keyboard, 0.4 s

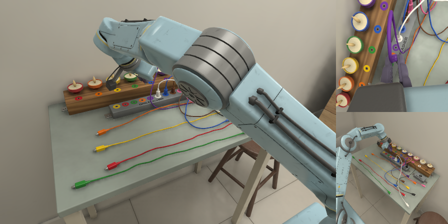R -79 331 636, 29 83 48, 83 2 -56, 11. Base. Camera 1244, 1 60 80, 100 -2 0

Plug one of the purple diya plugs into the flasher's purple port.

> d11 f36 w14 i3 q1 l3 x11
